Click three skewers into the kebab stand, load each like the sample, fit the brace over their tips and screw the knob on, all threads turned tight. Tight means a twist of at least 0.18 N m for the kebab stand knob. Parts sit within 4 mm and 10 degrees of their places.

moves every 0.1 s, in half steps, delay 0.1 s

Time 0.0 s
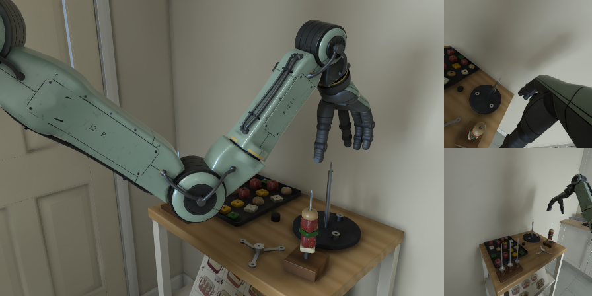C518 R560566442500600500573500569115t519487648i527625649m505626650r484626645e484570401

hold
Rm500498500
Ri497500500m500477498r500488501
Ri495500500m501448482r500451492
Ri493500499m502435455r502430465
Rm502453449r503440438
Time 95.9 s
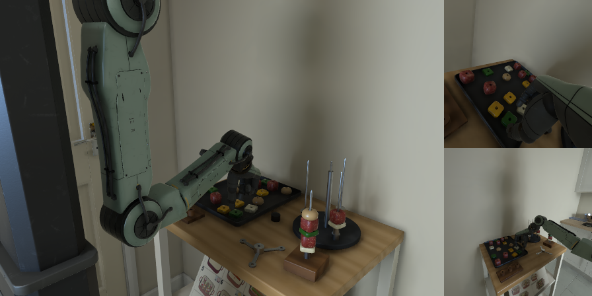C518 R508632512486599508547500588028t520524649i519589650m508552589r487548579e451592416

R500546510500504500500
R500544502
R499528498
hold
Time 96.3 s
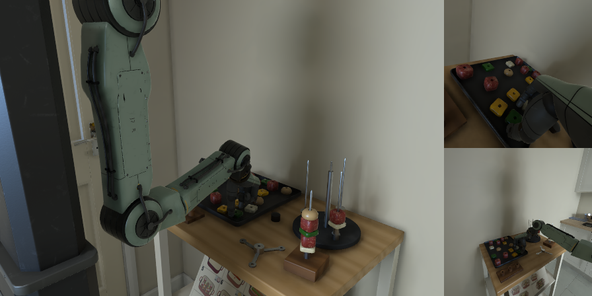C518 R508641514486599507549500587028t520524649i519588650m508552590r487548579e450592415

Rt499500500
R500504500
Rt499501500i500497499
Rt499504500i500494500
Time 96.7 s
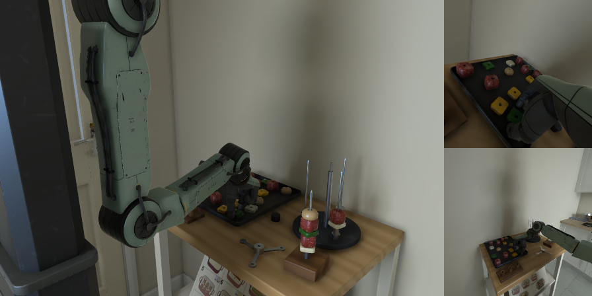C518 R508641514486599508549500587027t520524649i520588650m508552590r487548579e450592415

hold
Rt499504500
Rt500504500i501494500
Rt500504500i501494500
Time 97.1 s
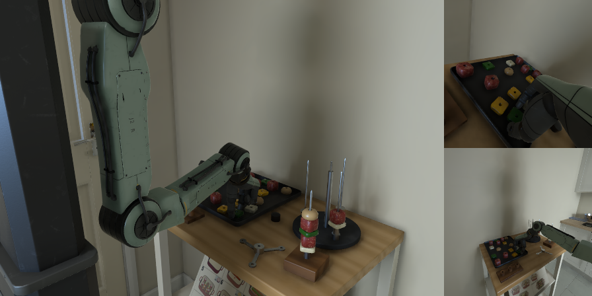C518 R508641514486599508549500587022t519527649i520584650m508552589r487548579e450592415

Rt500505500i501493500
Rt500501500i500498500
Rt500505499i500494498m500500499r500500499
Rt500509498i501490497m500500496r500500496
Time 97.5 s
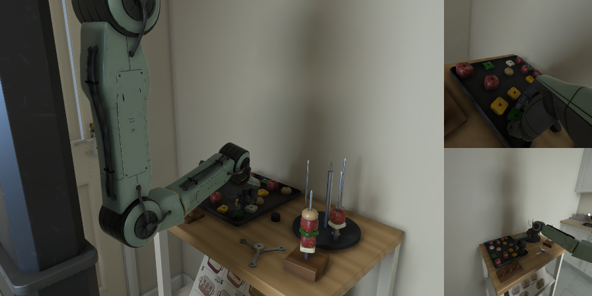C518 R508641514487599508549500587020t520528649i520580651m508552589r487548579e450592415

Rt501511498i502489497
Rm500500496r500500496
Rt501511498m500500496r500500497
Rm500500496r500500497
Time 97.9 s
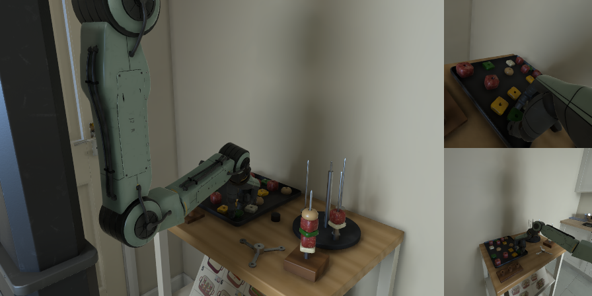C518 R508641514486599507549500587018t520528649i521578650m508552585r487549575e450592415

Rm500500496r500500497
R500500500m500500496r500501497
R502480499
R508454494500500498500t501511498m500500497r500501497
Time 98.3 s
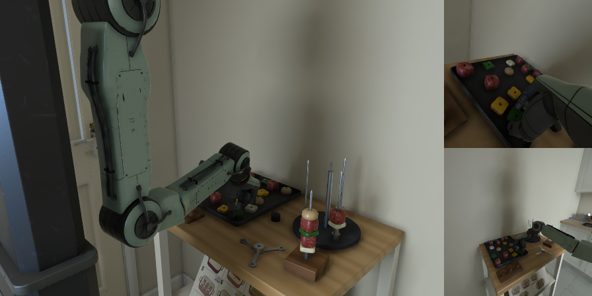C518 R508641514486599507549501587018t519529649i521579650m508553580r487549571e450592415

R524432477500502498500t501509498i500492498m500501497
R538424462499504498500i500493499r500501498
R549422452499504498500i501492498m500501498r500502498
R554424447497506497500t501510498i501490498
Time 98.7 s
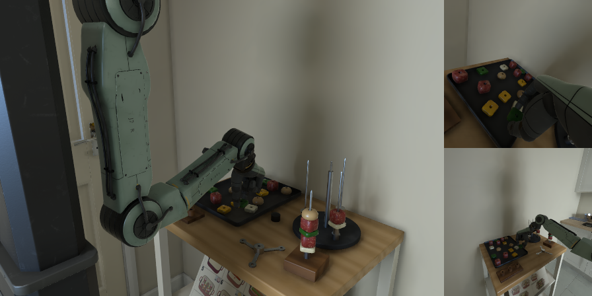C518 R514626508488599508551499586018t519529648i520579650m508553576r487550568e451592417

R557428446496506499500
R560428447498506500500
R563430445498508500500t502511498
R563432445498510501500
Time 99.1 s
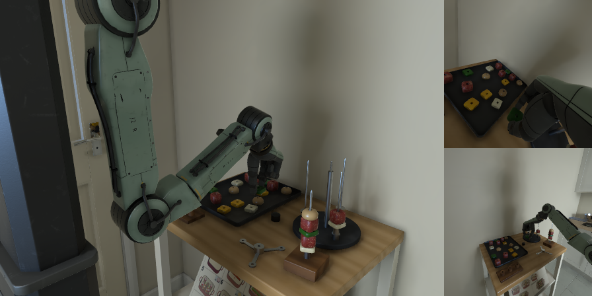C518 R527609496490599508555499583018t519529648i520579650m508554576r487552567e458592421

R567434446498508501500
R572436450498508501500
R579442454500508502500
R585448455500508502500
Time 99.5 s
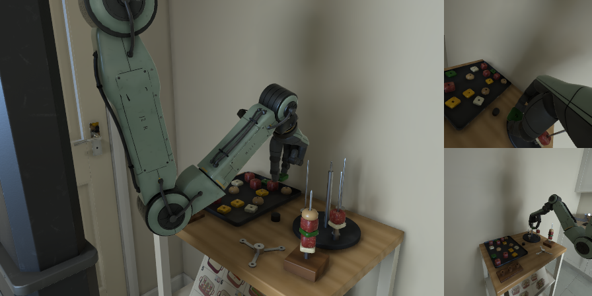C518 R542595485490599509561499579018t520529648i520579650m508554576r487552567e473590426

R591456458500506502500
R593462465500504502500
R594468468500504500500
R592476471500504500500
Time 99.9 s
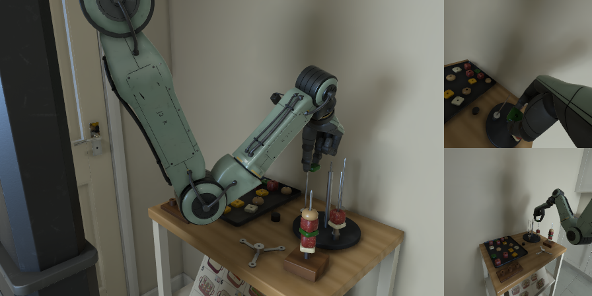C518 R562586476488599510564500577018t520529648i520579650m508554576r487552567e492584428

R567496479
R540512489
R516512496500502498500
hold
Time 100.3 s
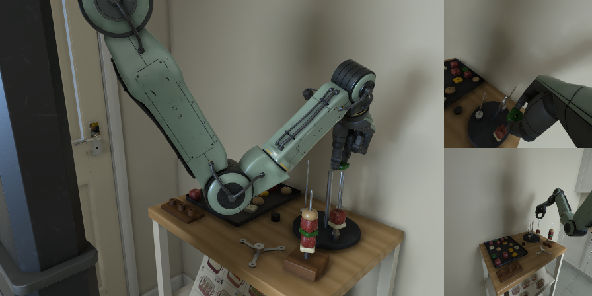C518 R576586472488599510565500576018t520529648i520579650m508554576r487552567e499581427

R498500500t500509499i501491498
Rt500505499i501494498
Rt500504499i501495499m500500502r500499502
Rm500499503r500499503
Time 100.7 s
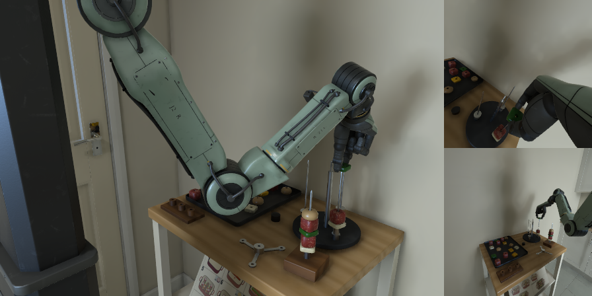C518 R575586472488599510565500576019t519528649i520579650m508554576r487552567e499581427

Rt501506499m500499504r500499503
Ri500495499r500499502
R500502502
R500510502
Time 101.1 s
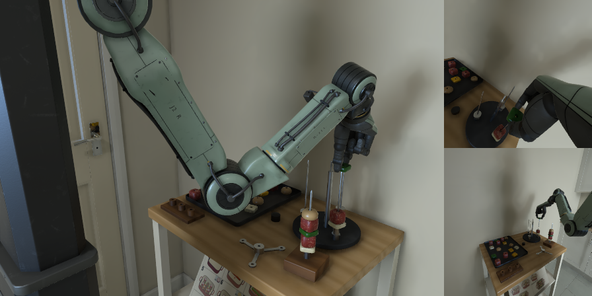C518 R575586472488599510565500576019t520528649i520579650m508553580r487550571e498581427

R501520502
R501528502
R500534500501500502500
R500552498507500506500
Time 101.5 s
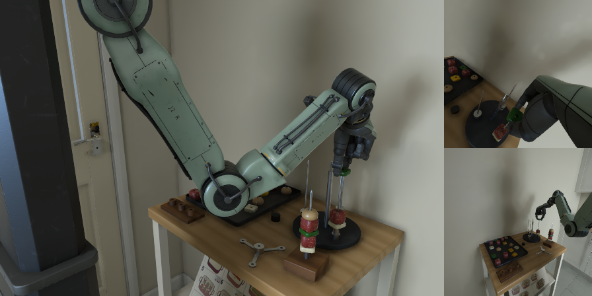C518 R576591472488599510565500576019t520528649i520579650m508553580r487550571e496583427

R502572499508500508500
R502582499508500510500
R502582499508502510500t500504499i501495499
R500572498t500503500i501495499m500501500
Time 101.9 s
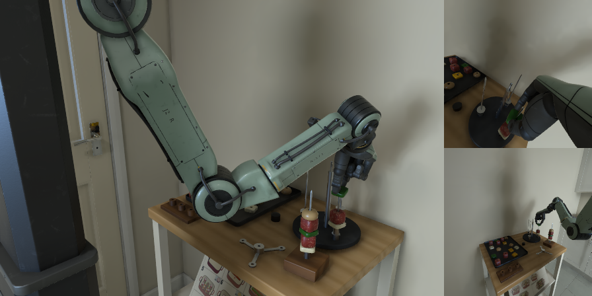C518 R576606472481597516565501576012t520533648i521576650m508553580r487550571e492584424

R499560498502500500500t499504500i501494499m500501498r500501499
R496560501t496504500i501493498m500501497r500501498
Rt494504500i501490497
Rm500500498r499501498
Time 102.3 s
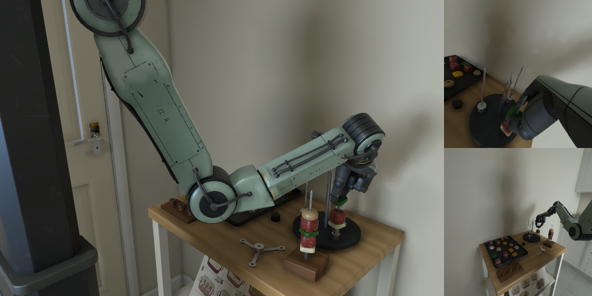C518 R576609471480596518565499576011t528537646i521579650m508554577r487551569e492584424

hold
R494550507
R494536507
R494520507
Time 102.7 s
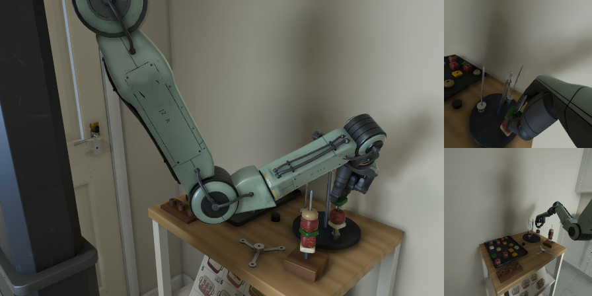C518 R576610471479596518565500576011t530536646i520578650m508554576r486552568e493584424

R494510507
R495502505
R495502503
hold
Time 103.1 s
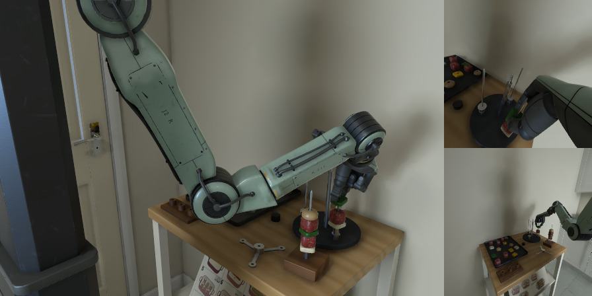C518 R576609472479596517565501576012t524535647i521577649m508554576r486552568e492585424

hold
R498502500
R500500500t497501500i500496499m500500502r501499502
R500500500t497493501i499506500m500500505r501499506
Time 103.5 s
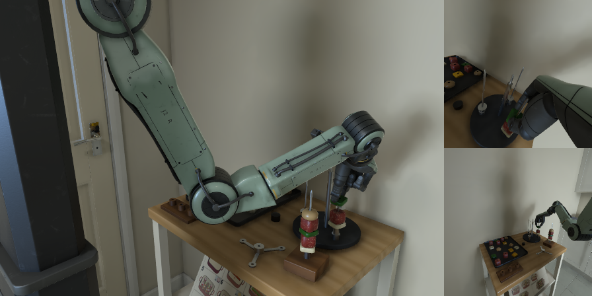C518 R576609472479596518565500576010t522535647i521576649m508554576r486552568e492585424

Rt498488501i499513500m500497510r501496509
Rt498487501i499514500m500499511r500497508
Rt498489501i499508501r500499506
Rt500496501m499501504
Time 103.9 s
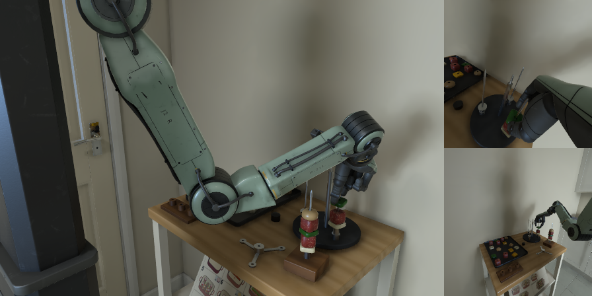C518 R576609472479596518565500576027t519524648i520589649m508552587r487548577e492585424

hold
Rt500502500m500500501r500500501
hold
Rt500502500i500498500
Rt500502500
R502498499
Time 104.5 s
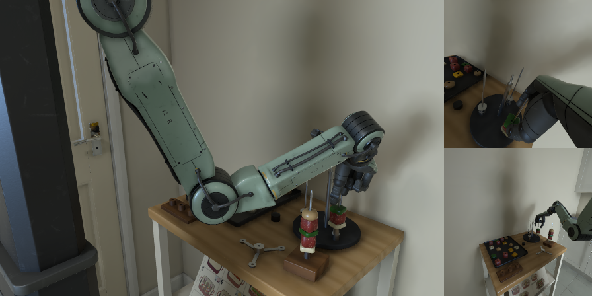C518 R576609472480596518565500576028t519523649i519589650m508552589r487548580e492585424

R514486487
R527468476
R522440479501502502500
R504418493501506502500
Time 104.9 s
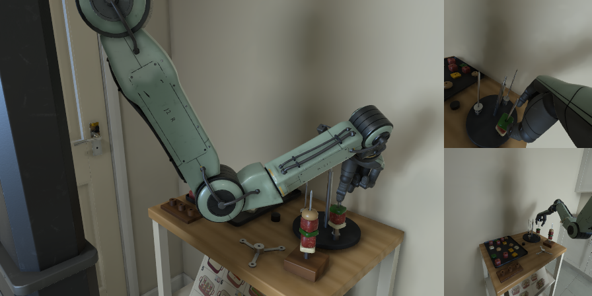C518 R580601469479596519566500575027t519524649i519589650m508552589r487548580e497582423

R483410512501508502500
R467416535501510502500
R458440562501514502500
R453464583501516502500
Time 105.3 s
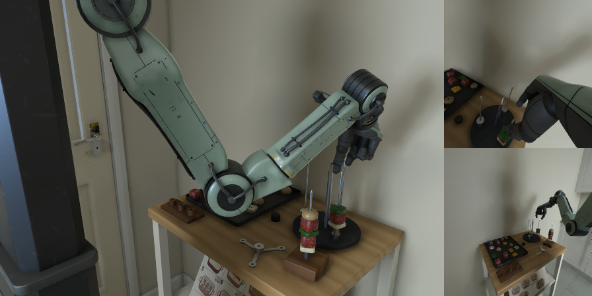C518 R574584476480596522572499569027t519524649i519589650m508552589r487548580e499581427

R452486593501518502500
R454500596501518502500
R456510596501518502500
R456516594502518500500
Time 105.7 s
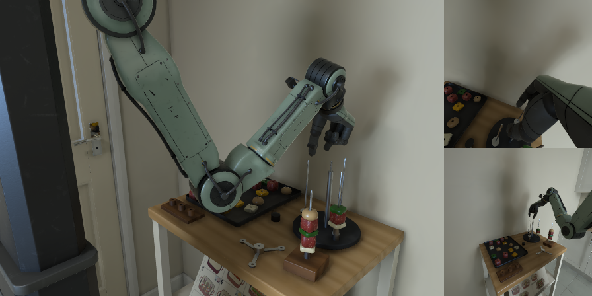C518 R564583497481595525581501558027t519524649i519588650m508552589r487548580e491584435

R454520594502516499500
R454526594502516500500
R457530592502516500500
R455534590502514500500
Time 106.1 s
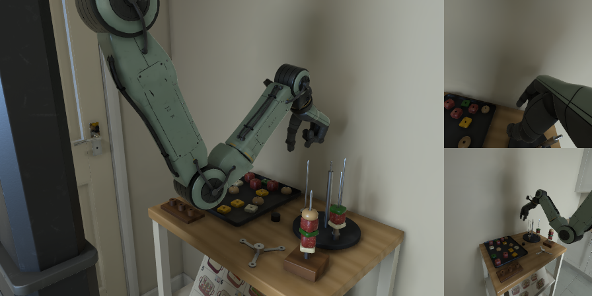C518 R554588518485595528588501547027t519524649i519588650m508552589r487548580e483585442

R456540588500514500500
R456544586500514498500
R457548584502512499500
R455550584502512500500
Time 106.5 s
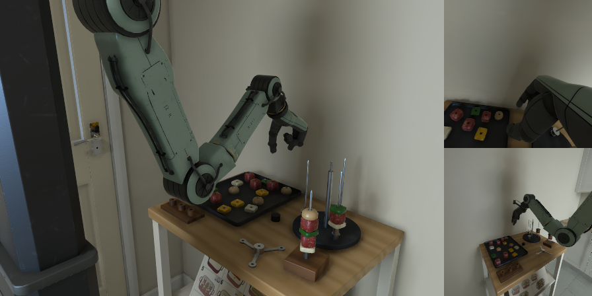C518 R544598538487595529592501538027t519524649i519588650m508552589r487548580e477585447

R457550584502512500500
R459552583502512499500
R461554583502512499500
R461552583502512500500
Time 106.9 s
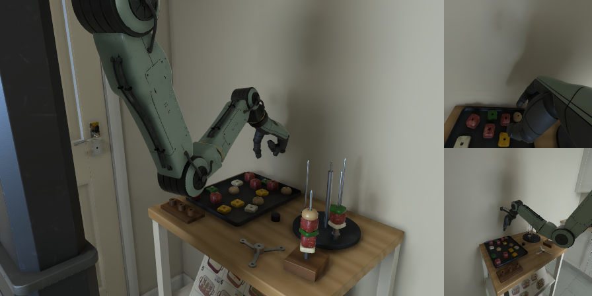C518 R535609557490595531596500529027t519524649i519588650m508552589r487548580e473584455

R463554584502512500500
R467556583502510499500
R473560578502510499500
R477560568502508500500
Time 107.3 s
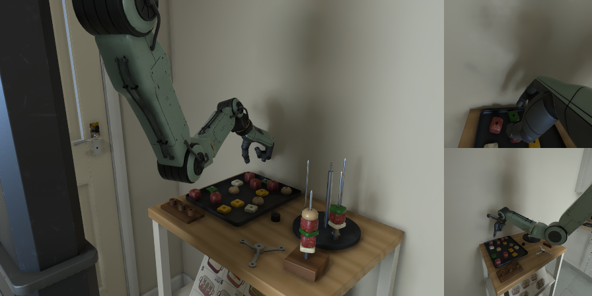C518 R527622575493594532598500521027t519524649i519588650m508552589r487548580e472579466

R485554544502506500500
R494546517
R500526502
R502506499
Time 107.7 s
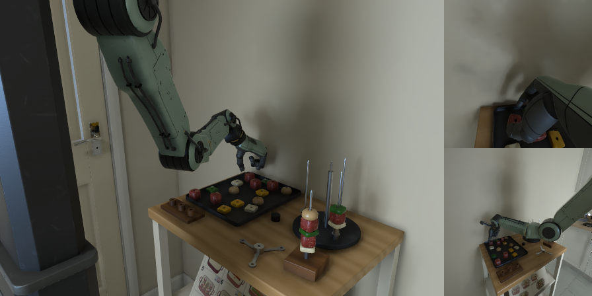C518 R525632581494594533598500519027t519524649i519588650m508552589r487548580e471576471

hold
hold
hold
R501510494500492500500
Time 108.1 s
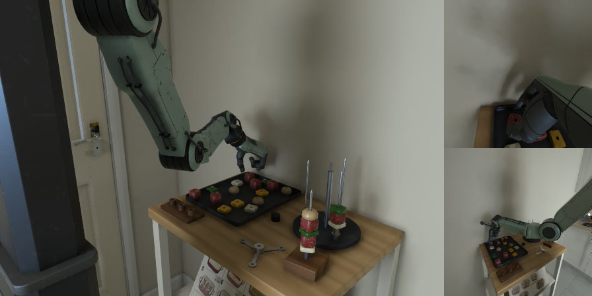C518 R525631581494594533598500519027t519524649i519588650m508552589r487548580e471576471

R502522490502486500500
R502536490502490500500
R501542496
R500528500
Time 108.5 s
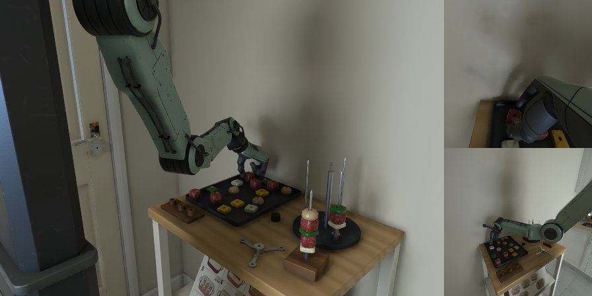C518 R525639580491594533597500526027t519524649i519588650m508552589r487548580e472577469

R500508502
hold
hold
hold
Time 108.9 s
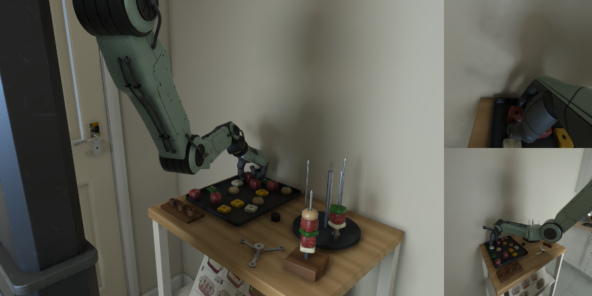C518 R525640580491594533597500525027t519524649i519588650m508552589r487548580e472577469

hold
Rt500504500i500495500
Rt500505500i500493500
Rt500505500i501493500
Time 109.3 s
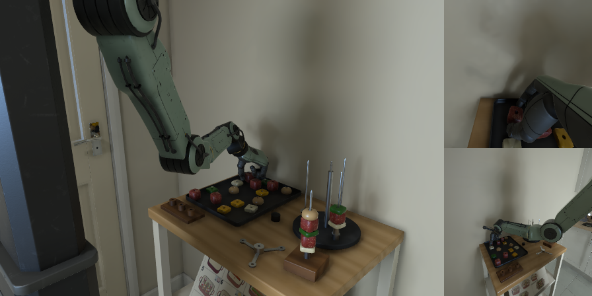C518 R525640580491594533597500525023t519527649i520585650m508552589r487548580e472577469

Rt500505500i501493500
Rt500505500i501493500
Rt500501499i500498499
Rt500505498i500494498m500500499r500500499
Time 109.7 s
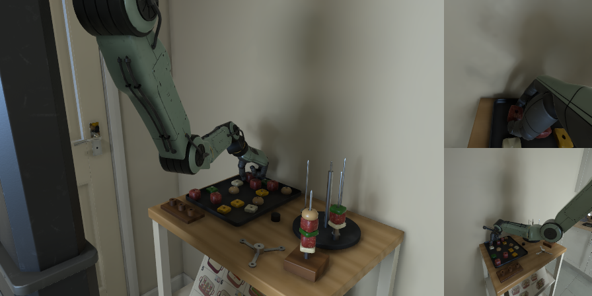C518 R525640580491594533597500525017t519530649i520580651m508552589r487548580e472577469

Rt501510497i501491497m500500496r500500496
Rt501513497i502488497
Rt501512498m500500496r500500496
Rm500500496r500500497
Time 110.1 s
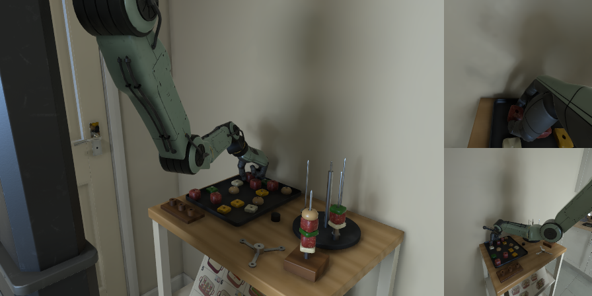C518 R525640580491594533597500525015t520531648i521578650m508552586r487549576e472577469

Rm500500496r500500497
Rm500500496r500500497
Rm500500496r500501497
hold
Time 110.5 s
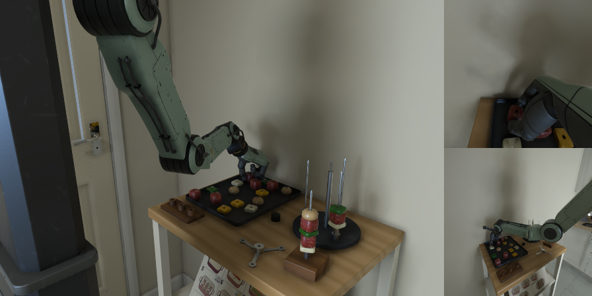C518 R525640580491594533597500525015t520531648i521578650m508552580r487549572e472577469

R500486500m500500496r500501497
R500460498
R508442485m500501498r500501497
R519434464
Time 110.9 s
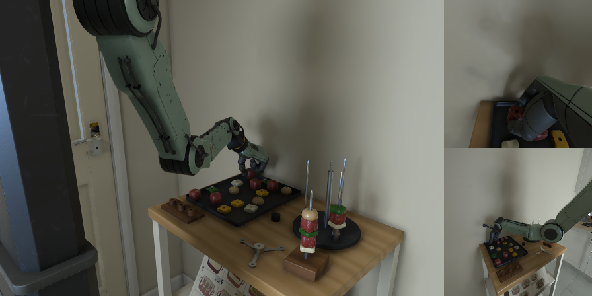C518 R526632579492594534597500525015t520531648i521578650m508553577r487550569e472578467

R530436444
R540438430m500501499r499501499
R546444421498500501500
R547448417
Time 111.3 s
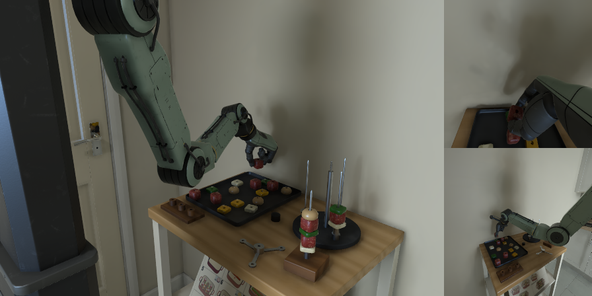C518 R534618564492594533597500525016t520531648i521578650m508554576r486551567e473582458

R545448416
R544450414
R542452412
R543454410500502500500
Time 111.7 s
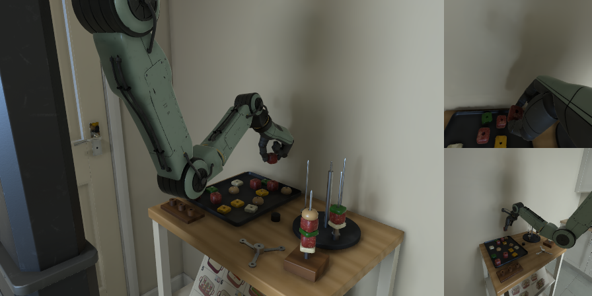C518 R543607545491594533597500525016t520531648i521578650m508554576r486551567e474585449

R543456410
R541454409
R541454409
R541456409
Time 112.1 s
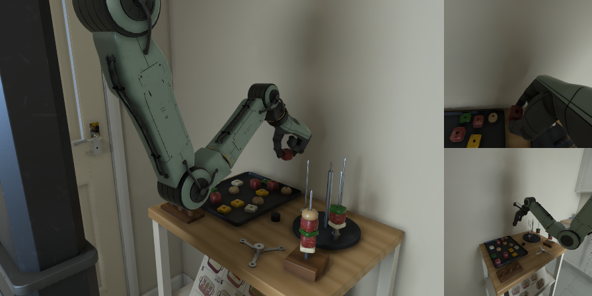C518 R552596525492594534597499524016t520531648i521578650m508554576r486551567e476587441

R541458409498502501500
R541458407
R543458408
R544460406
